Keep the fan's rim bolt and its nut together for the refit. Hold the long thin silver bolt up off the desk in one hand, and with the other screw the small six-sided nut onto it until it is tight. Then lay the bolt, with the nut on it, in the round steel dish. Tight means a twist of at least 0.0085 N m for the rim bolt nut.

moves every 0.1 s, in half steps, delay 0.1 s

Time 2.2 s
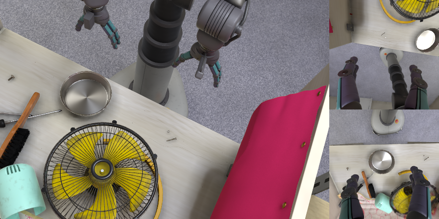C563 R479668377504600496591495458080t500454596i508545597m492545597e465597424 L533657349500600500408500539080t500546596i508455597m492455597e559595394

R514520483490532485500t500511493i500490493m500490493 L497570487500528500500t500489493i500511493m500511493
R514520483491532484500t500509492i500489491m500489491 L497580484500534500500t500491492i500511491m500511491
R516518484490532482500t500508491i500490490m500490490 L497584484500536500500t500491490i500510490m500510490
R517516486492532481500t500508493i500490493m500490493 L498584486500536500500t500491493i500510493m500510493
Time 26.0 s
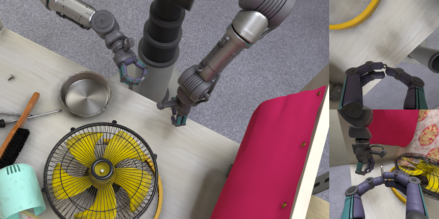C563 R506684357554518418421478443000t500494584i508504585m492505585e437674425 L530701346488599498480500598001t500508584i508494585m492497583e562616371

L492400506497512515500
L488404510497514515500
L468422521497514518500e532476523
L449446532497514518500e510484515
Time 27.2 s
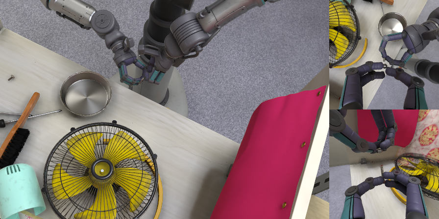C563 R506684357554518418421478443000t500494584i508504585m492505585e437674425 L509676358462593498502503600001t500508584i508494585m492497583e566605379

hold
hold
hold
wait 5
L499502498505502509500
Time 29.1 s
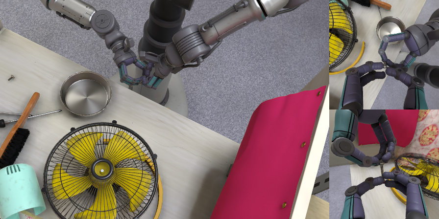C563 R506684357554518418421478443000t500494584i508504585m492505585e437674425 L508679358455589502503499600001t500508584i508494585m492498583e569609375

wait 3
Rt500512490i500492495m500487488
hold
hold
L500500500
L500502500
hold
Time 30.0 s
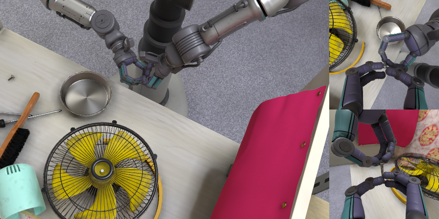C563 R506684357554518418421478443000t500494584i508504585m492505585e437674425 L508679358455589502503499600001t500508584i508494585m492498583e569609375

L498502501
hold
hold
L500502500
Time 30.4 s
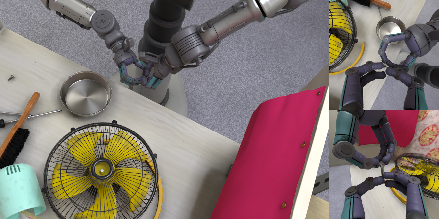C563 R506684357554518418421478443000t500494584i508504585m492505585e437674425 L508679358455589502503499600000t500508584i508494585m492498583e569609375

hold
L500502500
L498502501
hold
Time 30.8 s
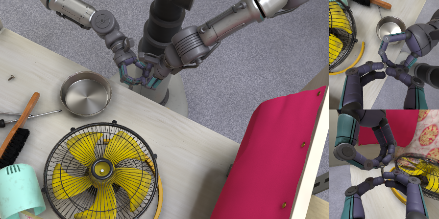C563 R506684357554518418421478443000t500494584i508504585m492505585e437674425 L508680358455589502503499600000t500508584i508494585m492498583e569609375

hold
hold
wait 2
Lt500498500i500506496
hold
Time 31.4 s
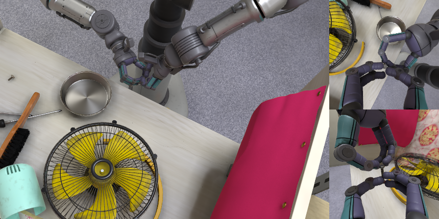C563 R506684357554518418421478443000t500494584i508504585m492505585e437674425 L508680358455589502503499600000t500508584i508494585m492498583e569609375

hold
L500500500497508500500
L500500500494520500500
L500500500493528501500
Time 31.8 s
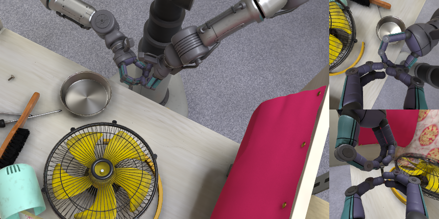C563 R506684357554518418421478443000t500494584i508504585m492505585e437674425 L508680358455589503508500600001t500508585i508494585m492498583e569610374

L500500497491528502500
L499500498491528502500
L500500500490528501500
L500500500490528501500
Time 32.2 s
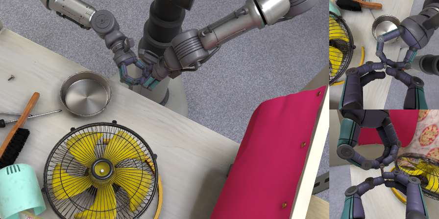C563 R506684357554518418421478443000t500494584i508504585m492505585e437674425 L508680358455589507529506596001t500508585i508494585m492498583e571613372

L500500500490530501500
L500500500494520500500
hold
hold
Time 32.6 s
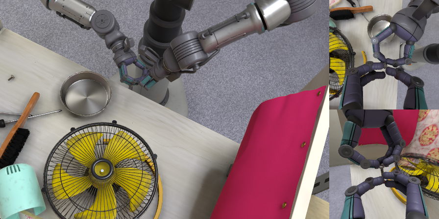C563 R506684357554518418421478443000t500493584i508504585m492505585e437674425 L508680357457590510544512589001t500508585i508494585m492498583e571615371

Lt500498499i500503498
L500500500501498502500t500499500i500501500
Lt500501500i500499500m500499500
L500500500499498498500
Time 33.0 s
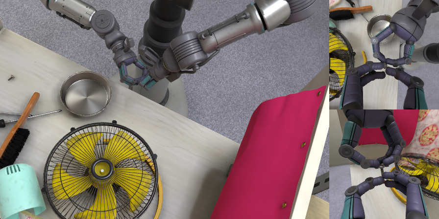C563 R506684357554518418421478443000t500494584i508504585m492505585e437674425 L508680357456589510543511589001t500508585i508494585m492498583e572615371

L498500501497496490500t500502500i500498500m500498500
L498500501494496484500t500502500m500498500
L498500501492496481500t500505500i500495500m500495500
L498498501495492481500m500492501
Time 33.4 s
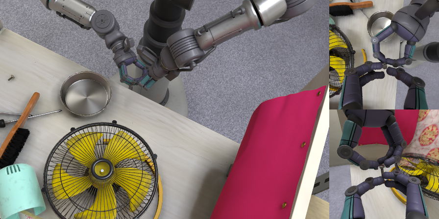C563 R506684357554518418421478443000t500494584i508504585m492505585e437674425 L508680357464593506542510590004t500510585i508492585m492496583e566611374

L501500502504470486500
L501500502516446494500m500495501e486490512
L500500503523426496500
L500498503526416497500
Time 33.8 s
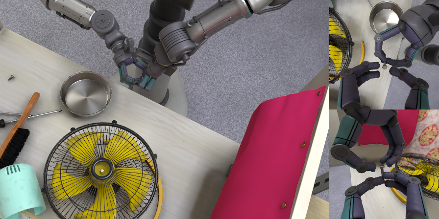C563 R506684357554518418421478443000t500494584i508504585m492505585e437674425 L508680358471596503515501599013t500513585i508488585m492489584e562608377

L500498503527412498500
L501500504527410498500
L498500504527410498500t500499499
L498498504527410498500e482490515
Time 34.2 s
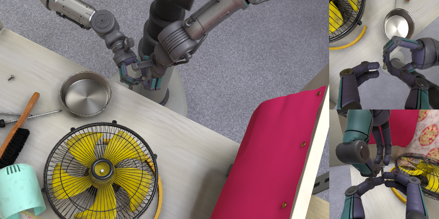C563 R506684357554518418421478443000t500494584i508504585m492505585e437674425 L508680358471596503459484590014t500514585i508488585m492488584e558605380

L498498504529412497500
L498498501529412497500
L497498503526410497500
L497498503526410497500
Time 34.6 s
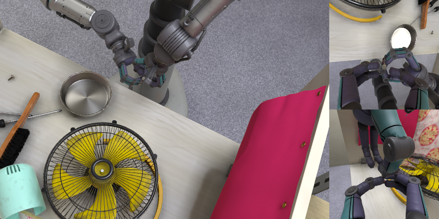C563 R506684357554518418421478443000t500494584i508504585m492505585e437674425 L507680359470595504413471540013t500513584i508488585m492488584e554603384

L497500500529412497500
L497498500527416498500
L497498500519436497500
L500500500512460498500
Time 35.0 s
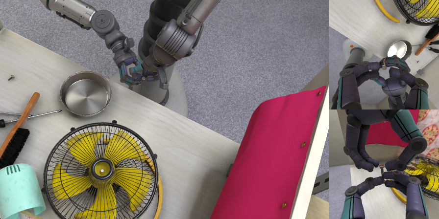C563 R506684357554518418421478443000t500494584i508504585m492505585e437674425 L506680359470595503410473466013t500513584i508488585m492488584e547602389

L500500500507480499500
hold
hold
hold
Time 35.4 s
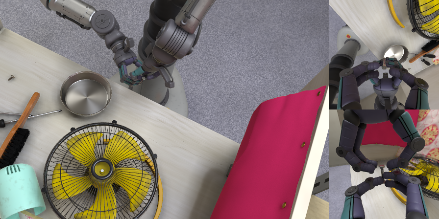C563 R506684357554518418421478443000t500494584i508504585m492505585e437674425 L506680359471596503415476453013t500513584i508488585m492488584e546602390

hold
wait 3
L500500500498502501500t500499500i500502500m500501500
L501500502498504501500t500495500i500505500m500505500
L501500502497504500500i500505500
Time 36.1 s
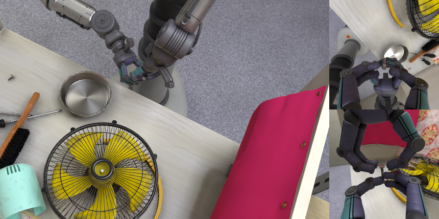C563 R506684357554518418421478443000t500494584i508504585m492505585e437674425 L506680359470595503415475454011t500512584i508489585m492489585e546602389

Ri500492496 L500498500497504500500i500505500m500505500
Lt500497500i500505500m500505500
Lt500497500i500505500m500505500
Lt500497500i500500499m500505500
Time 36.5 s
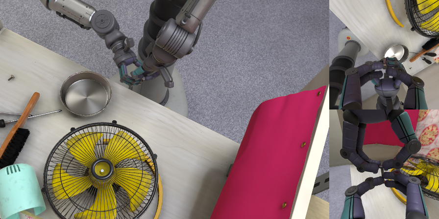C563 R506684357554518418421478443000t500494584i508504585m492505585e437674425 L506680359471596503414475456002t500508584i508494586m492495585e546602390

Lt500500499i500502498m500500499
Lt500498497i500504496m500501498
L501500502500506500500t500496495i500507496m500502497
L501500502493528501500t500495496m500502498e514502488
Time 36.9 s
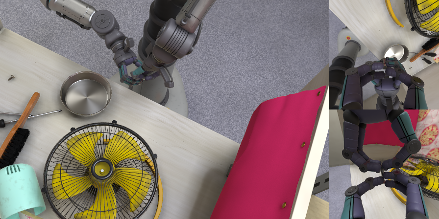C563 R506684357555518418421478443000t500493584i508504585m492505585e437674425 L506680359471596503413475458000t500507583i508494585m492497583e546602389

L503500500483554501500i500506497m500502499
L503500500476580502500t500496498i500505498m500501500
L503500500471596503500
L504500499469600503500i500506498
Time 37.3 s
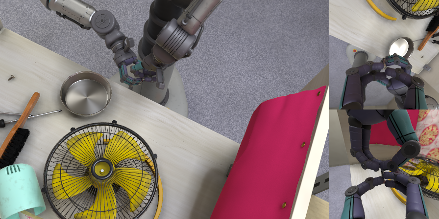C563 R506684357554518418421478443000t500494584i508504585m492505585e437674425 L507680359471596503405471514000t500507583i508494585m492499582e551603385

L504502499469602503500t500495497
L503502500469604503500
L502500499469602503500e531514474
L502500499470602504500
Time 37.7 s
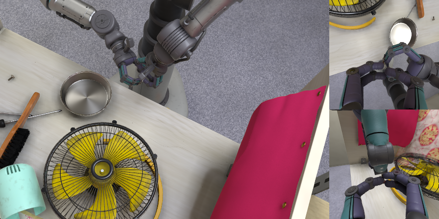C563 R506684357554518418421478443000t500494584i508504585m492505585e437674425 L507680359471596503445481581000t500507584i508494585m492499582e557605381

L502500496470602504500i500507496m500501500
L500500497469602503500
L500500497467602504500
L499500496467604504500
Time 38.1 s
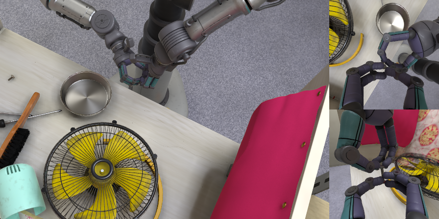C563 R506684357554518418421478443000t500494584i508504585m492505585e437674425 L508680358470595503519503598000t500507584i508494585m492500582e563609376

L497500497469604503500
L496500498469602503500
L496500498469602503500
L497498500469602503500e517528480
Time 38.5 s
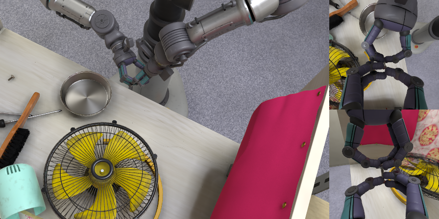C563 R505684357554518418421478443000t500494584i508504585m492505585e437674425 L507680357471596503581523554000t500507584i508494585m492500582e566613372

L497498500469602503500
L496500501469602503500
L494500502469604503500t500496497i500506497
L495498504469604503500
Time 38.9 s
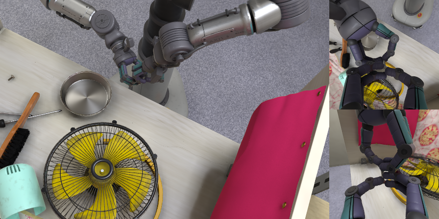C563 R505684357554518418421478443000t500494584i508504585m492505585e437674425 L506680357471596503593529476000t500507584i508494585m492500582e569619369

L497498503469602503500t500495497
L498500504469602503500t500494496i500507496e508524488
L498500504469604503500t500495497i500506497
L498500504469604503500
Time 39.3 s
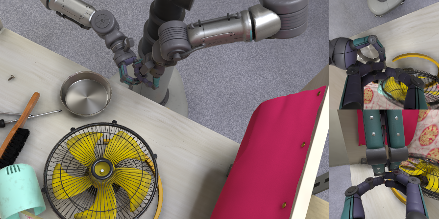C563 R506684357555518418421478443000t500493584i508504585m492505585e437674425 L506680358471596503547517413000t500507584i508495585m492500582e571623367

L498500504469602503500
L500500506469602503500t500497498i500505498m500499501
L500500506469604503500i500504498m500498501e508520494
L502500506469604503500
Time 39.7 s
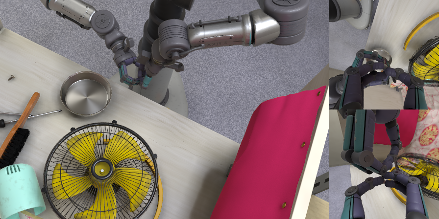C563 R506684357554518418421478443000t500494584i508504585m492505585e437674425 L506680358471596503472494404000t500507584i508495585m492499583e572626366

L503500503470598504500m500499500
L503500503478574502500t500496498i500505498
L501502502487544500500m500501500
L500500500493520501500
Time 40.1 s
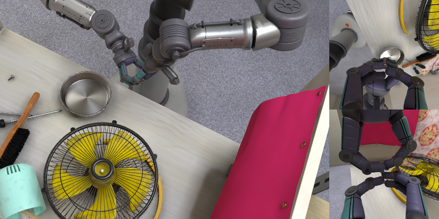C563 R506684357554518418421478443000t500493584i508504585m492505585e437674425 L506680359471596503427480435000t500507584i508495586m492498583e573628365

Li500505497
Lt500496497
hold
Lt500497498i500504498
Lt500499499i500502499
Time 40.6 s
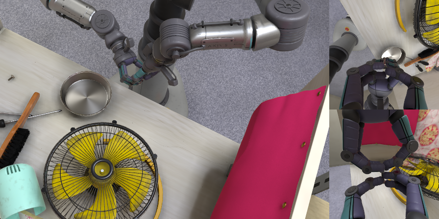C563 R506684357554518418421478443000t500493584i508504585m492505585e437674425 L506680359471596503425479437000t500507584i508494586m492499583e573628365

L501500502500498500500t500501500i500500501
Li500499500m500499500
L498500501502498499500t500501500i500499500m500498500
L498500501503496500500t500501500i500498499
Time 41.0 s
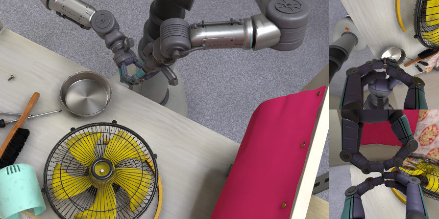C563 R506684357554518418421478443000t500494584i508504585m492505585e437674425 L506680359471596503426479436001t500508584i508493586m492498583e573628365

L500500500503492500500t500503500i500496500m500496500
L499500498509470498500t500506500i500493499m500491501
L499500498517444499500t500504500i500495499e497500500
L499498498524422498500m500493501
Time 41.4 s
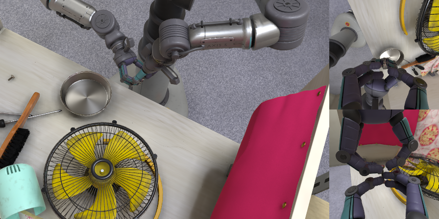C563 R506684357554518418421478443000t500493584i508504585m492505585e437674425 L506680359471596503437483424010t500512584i508489585m492493584e572628365

L499498498529408497500
L497500497530400496500
L499500496531400497500e495488504
L502498496530400498500i500501500
